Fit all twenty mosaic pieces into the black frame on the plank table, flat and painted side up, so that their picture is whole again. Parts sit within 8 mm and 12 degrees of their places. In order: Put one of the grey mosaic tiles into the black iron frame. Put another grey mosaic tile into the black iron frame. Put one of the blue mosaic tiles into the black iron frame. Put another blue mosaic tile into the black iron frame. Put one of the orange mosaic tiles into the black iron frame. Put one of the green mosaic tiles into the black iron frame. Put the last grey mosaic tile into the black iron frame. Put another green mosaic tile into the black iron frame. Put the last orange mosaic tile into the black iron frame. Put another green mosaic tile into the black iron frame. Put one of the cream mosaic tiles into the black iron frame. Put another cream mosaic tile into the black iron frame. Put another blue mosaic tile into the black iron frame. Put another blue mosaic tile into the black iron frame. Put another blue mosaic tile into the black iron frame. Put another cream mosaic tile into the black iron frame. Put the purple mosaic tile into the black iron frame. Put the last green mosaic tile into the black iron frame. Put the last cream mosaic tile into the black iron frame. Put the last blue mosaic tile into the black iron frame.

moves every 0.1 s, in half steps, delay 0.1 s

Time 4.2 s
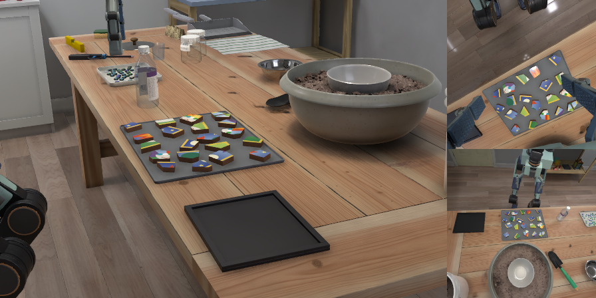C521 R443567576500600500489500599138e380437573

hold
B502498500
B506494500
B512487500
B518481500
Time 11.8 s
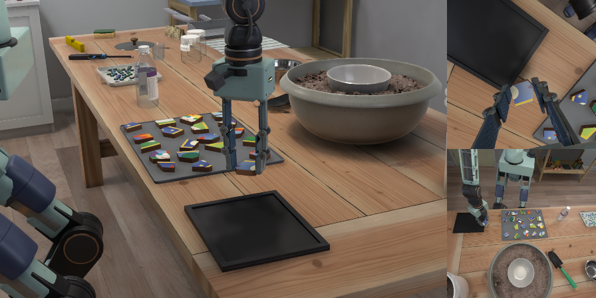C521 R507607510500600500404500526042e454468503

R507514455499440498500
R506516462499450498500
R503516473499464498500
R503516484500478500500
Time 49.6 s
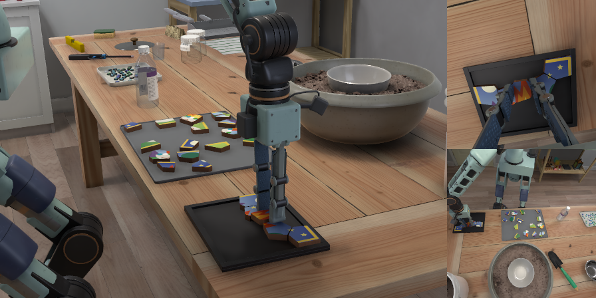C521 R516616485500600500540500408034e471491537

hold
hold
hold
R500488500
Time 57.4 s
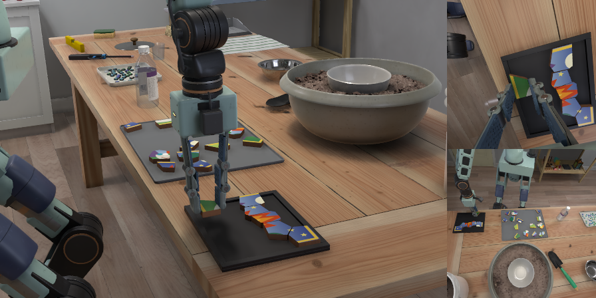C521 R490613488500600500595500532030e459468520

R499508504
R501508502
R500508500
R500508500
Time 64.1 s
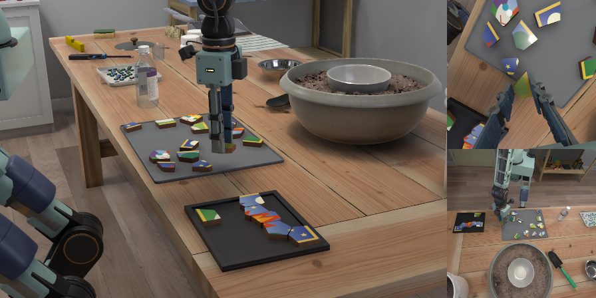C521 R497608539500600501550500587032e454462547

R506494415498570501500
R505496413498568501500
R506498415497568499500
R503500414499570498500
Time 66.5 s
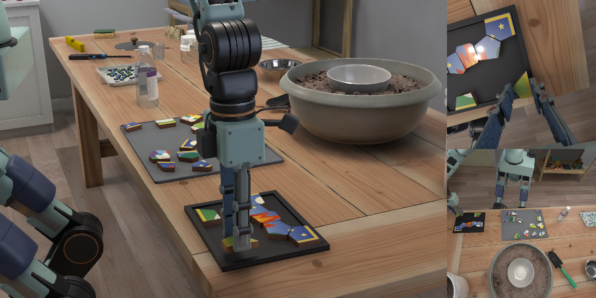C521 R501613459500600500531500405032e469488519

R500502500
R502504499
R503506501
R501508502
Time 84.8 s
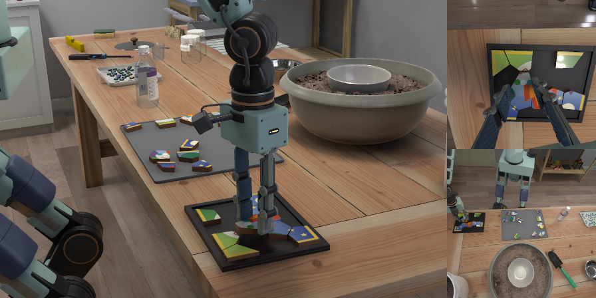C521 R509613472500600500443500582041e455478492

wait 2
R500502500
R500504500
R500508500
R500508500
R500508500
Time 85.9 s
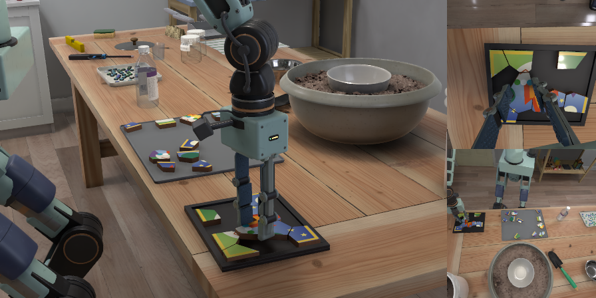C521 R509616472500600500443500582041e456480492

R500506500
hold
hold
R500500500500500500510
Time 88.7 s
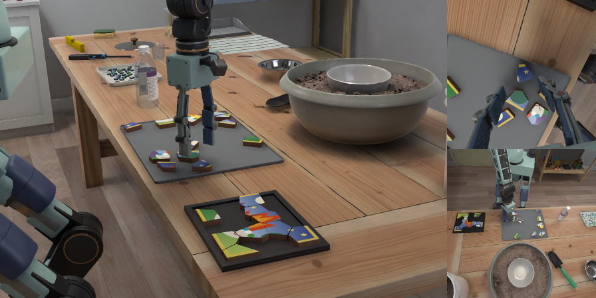C521 R482611553500600500450500413065e456462527

R485518541500472500500
R493512522502484499500
R497506510
hold
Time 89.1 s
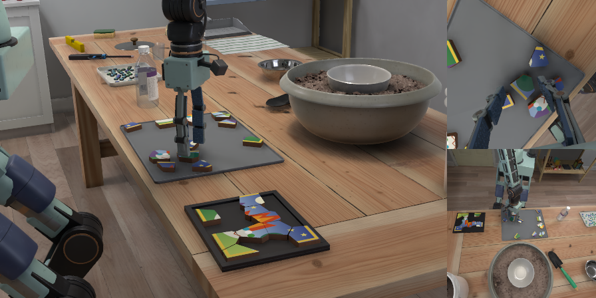C521 R480614559500600500463500407065e458464531

hold
hold
R501508497
R503516497
R501516497
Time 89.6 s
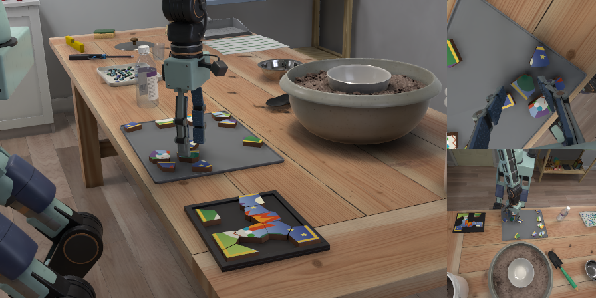C521 R480615559500600500463500407065e459466531

R500512500500500500474
hold
R500502500
hold
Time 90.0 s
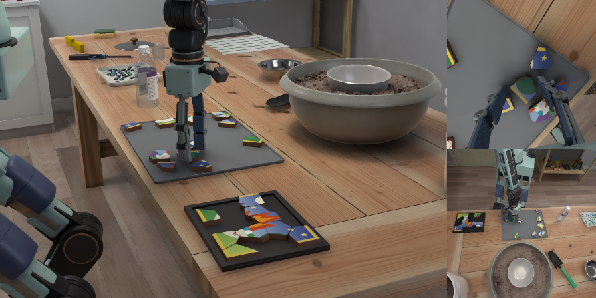C521 R481617559500600500463500407054e459467532

hold
hold
R500498500
R500486500500500500492
R501474497500502500500
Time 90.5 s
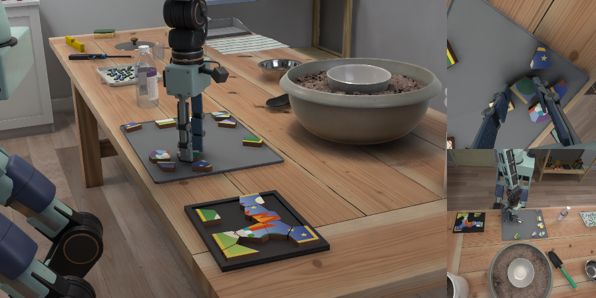C521 R481617559500600500463500407045e459466531

R503472490500508500500
R508478480500518500500
R514482463500532500500
R520482448500546500500
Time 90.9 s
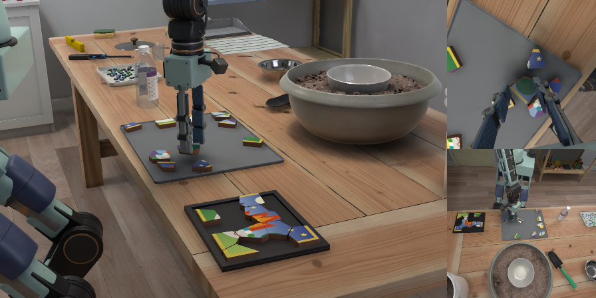C521 R482612556500600500454500411045e456462527

R525482432500558500500
R530486422500566500500
R531488419500570500500
R530490422498570501500
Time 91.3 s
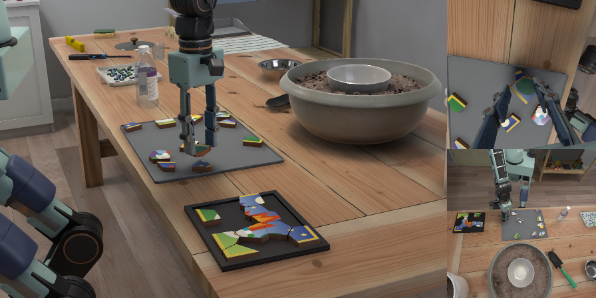C521 R487608541500600501420501440045e453460518

R530492422498570501500
R529494420500570500500
R529496420500570500500
R531498421500570500500
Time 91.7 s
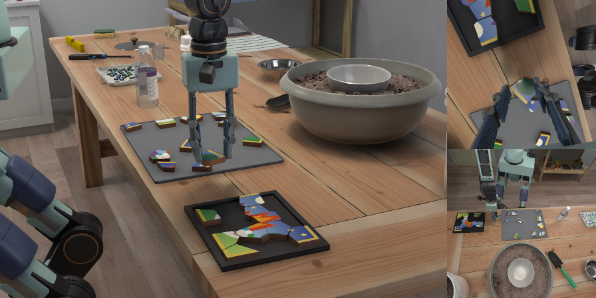C521 R494606523500600501401500490045e451461511

R530498422498570501500
R529498420497568499500
R529500420497568499500
R530502422499568498500
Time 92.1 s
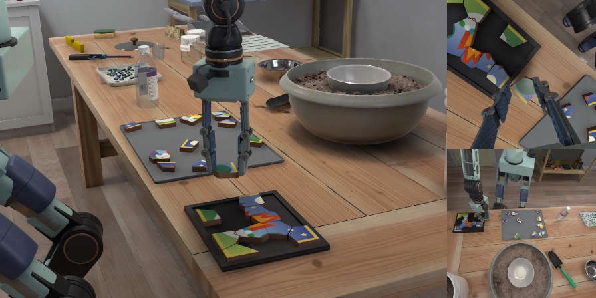C521 R500606506500600500409500542045e452464506

R530502422500570500500
R531504419500572500500
R531506419499570498500
R527508420499568498500
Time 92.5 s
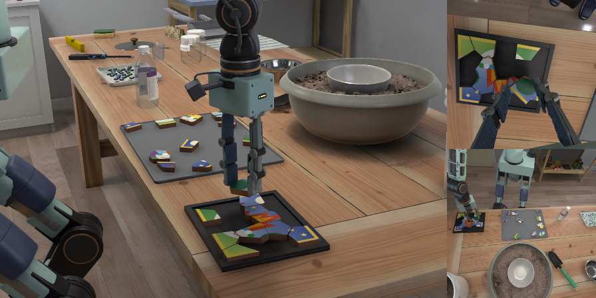C521 R507607489500600500443499582045e454469501

R529510420499568498500
R530512422498568501500
R527514431498562501500
R521516446499550498500
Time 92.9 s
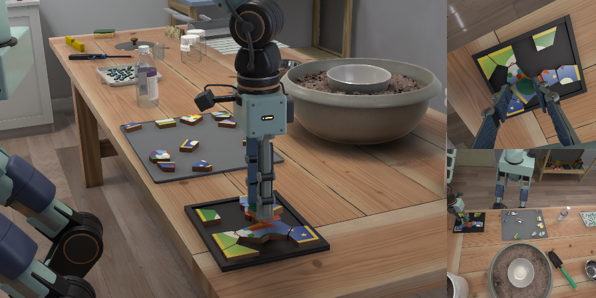C521 R513609471500600500491500600045e458478498

R514516461499534498500
R508516474499522498500
R504510488
R501502496498502501500
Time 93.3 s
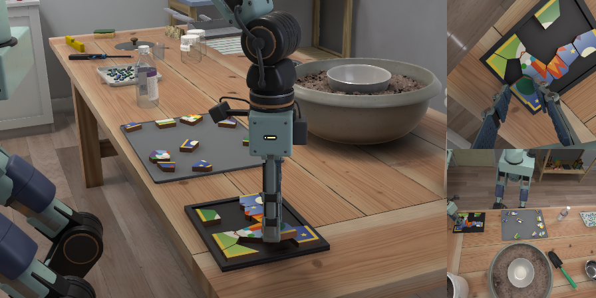C521 R516613464501600500515500599045e459483495

R500498500
R501498502500500500500
R500500500
R500502500
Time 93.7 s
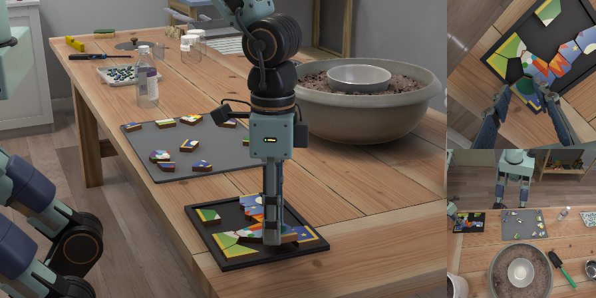C521 R516613464500600500515500599045e460483496

R501504502
R500506500
R500506500
R500508500
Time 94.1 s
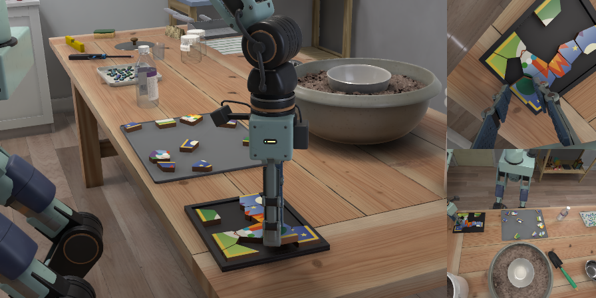C521 R516614464500600500515500599045e460484496

R500508500
R500508500
R500506500
R500504500
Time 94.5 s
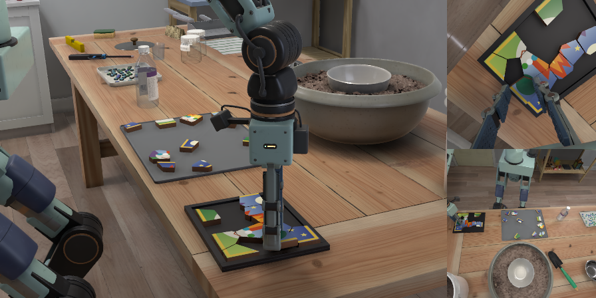C521 R516615464500600500515500599045e460485495

hold
hold
R500500500500500500517
hold
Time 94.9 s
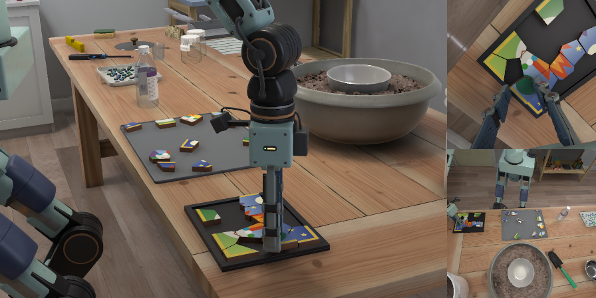C521 R516616464500600500515500599046e460485495

hold
hold
R500498500
R500488500
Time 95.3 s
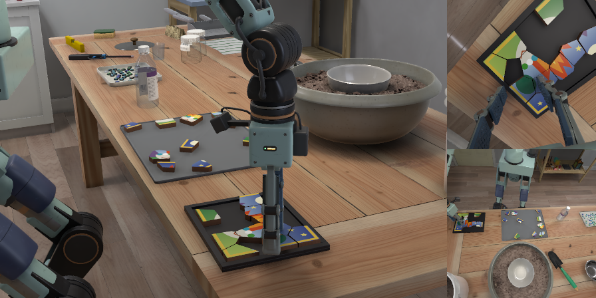C521 R516616464500600500515500599062e460485495

R499476503
R496476514500502500500
R494482530501504502500
R488486555501506502500
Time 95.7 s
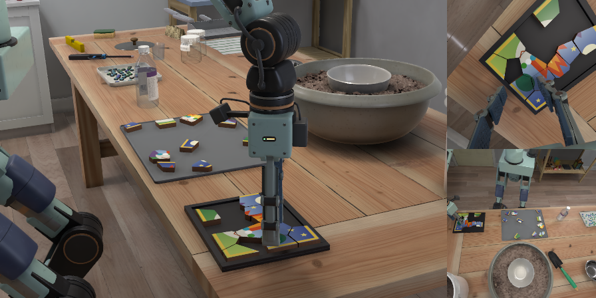C521 R515612466500600500516500599062e459481498

R481488577500510500500
R476488600500512500500
R472488614500514500500
R472490618500514500500
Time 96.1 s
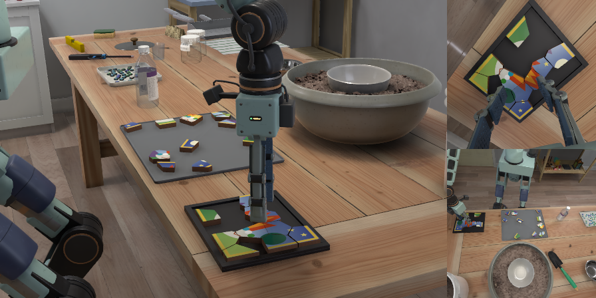C521 R511609484501600500524500597062e459471510

R471492621501514502500
R472496618501514502500
R473496620503514501500
R473496620503514501500
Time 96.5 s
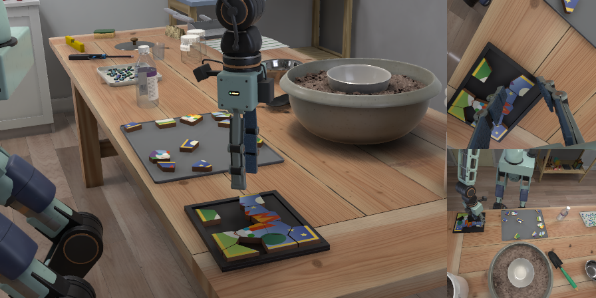C521 R505608510500600500534500594062e457464526

R473498620500514500500
R471500621500514500500
R472500618501514502500
R472500618501514502500
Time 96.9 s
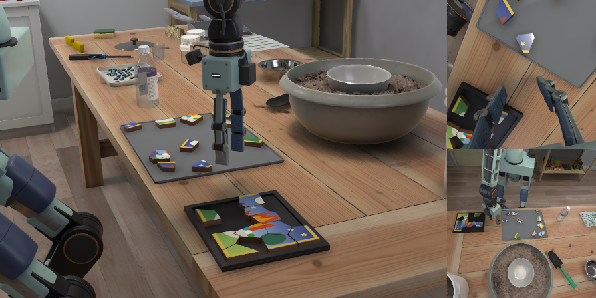C521 R498607536500600500544500590062e454461544

R472502618502514499500
R472504618502514499500
R471504621500514500500
R473504620500514500500
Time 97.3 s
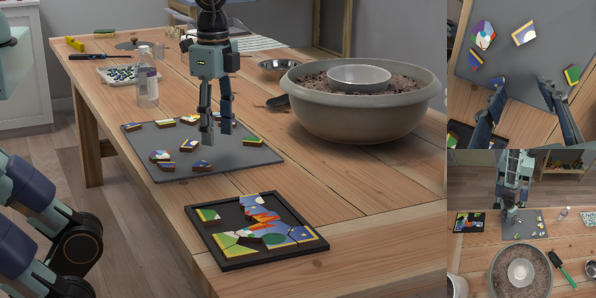C521 R492608562500600500553500585062e449461562

R473506620502512499500
R472508618503512501500
R471508621501514502500
R473508620500514500500
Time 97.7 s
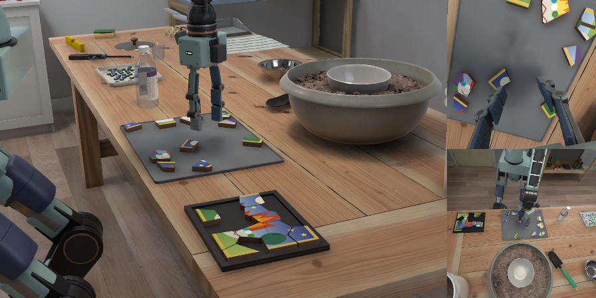C521 R486609588500600500562500579062e442464579

R472512618502514499500
R475514602502512499500
R479514586502510499500
R486514562502506499500
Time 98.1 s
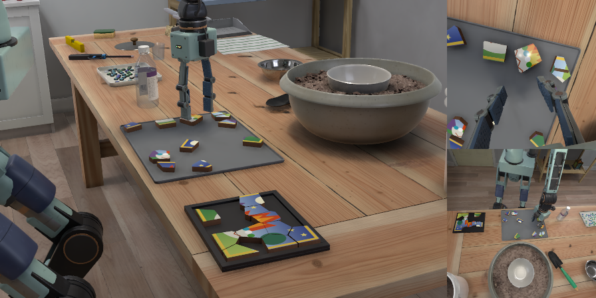C521 R480612612500600500569500572062e434471593

R492514537502504499500
R497508516
R499502504
R500500500500500500500
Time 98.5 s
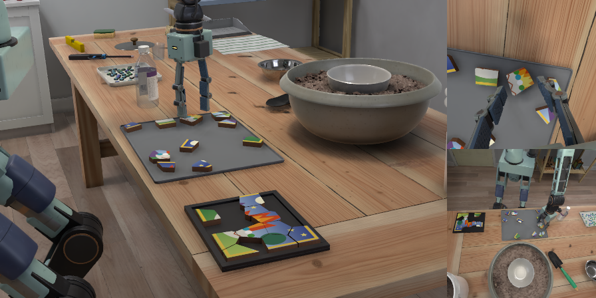C521 R479614619500600500571500570062e433473595

R500500500
hold
R500502500
R500508500
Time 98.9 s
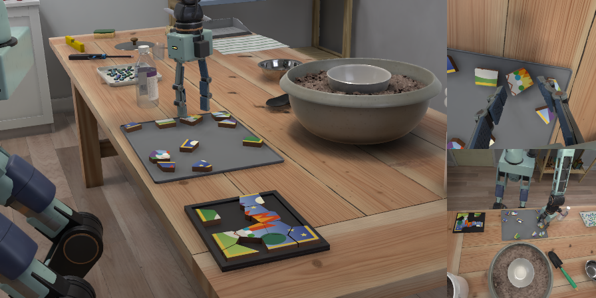C521 R479614619500600500571500570062e433473596

R500516500
R500518500
R500514500500500500480
R502506499
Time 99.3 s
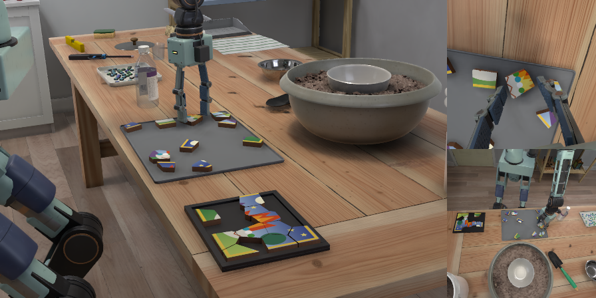C521 R479617619500600500571500570061e434475596

hold
hold
hold
hold
R500498500500500500492
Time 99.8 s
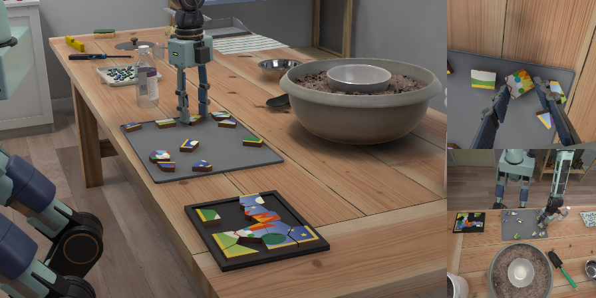C521 R479617619500600500571500570048e434476596

R500484500
R499472498
R502472487
R505480471500502500500
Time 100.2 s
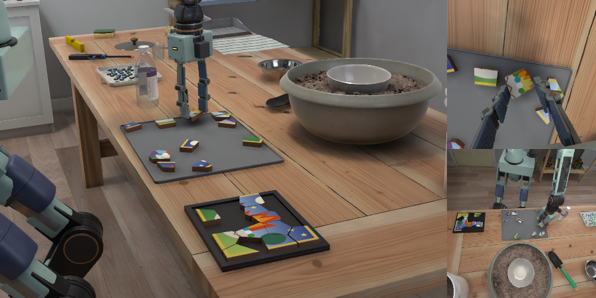C521 R479613618500600500571500570048e433472595

R510480445500506500500
R515480423500508500500
R520482402500510500500
R520486389499512503500
